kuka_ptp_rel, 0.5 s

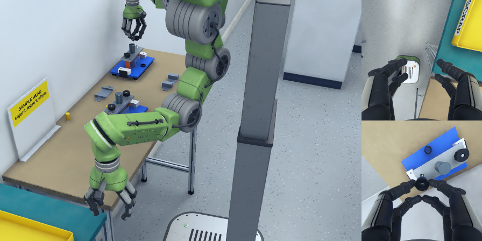R joints 37 15 73 8 40 -118 -53, 495 -509 1016, -1 1 -100, 57 82 0, 23, tips 18 -19 147, 18 21 147, -18 8 142, -18 -8 142. L joints 65 -28 61 81 116 153 -126, 223 504 987, 0 0 -100, 100 6 0, 60, tips 18 38 147, 18 -38 147, -18 -38 147, -18 38 147. Torso joints 825. Base. Camera -123 1251 1836, 18 -80 -57, -97 -23 2

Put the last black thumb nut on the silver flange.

R: PTP_REL {A1 0.10, A2 -0.03, A3 -1.44, A4 0.46, A5 -0.80, A6 1.49, A7 -0.91}
R: GRIP(8.9)
R: SET_thumb({thumb_x 0.0, thumb_y -5.4, thumb_z 2.9})
R: SET_index({index_x 0.0, index_y 7.9, index_z 3.0})
R: SET_middle({middle_x 0.0, middle_y 7.3, middle_z 3.1})
R: SET_ring({ring_x 0.0, ring_y -7.2, ring_z 3.2})
L: PTP_REL {A1 -0.01, A2 -0.07, A3 0.03, A4 0.06, A5 -0.02, A6 0.01, A7 0.00}
L: GRIP(60.3)
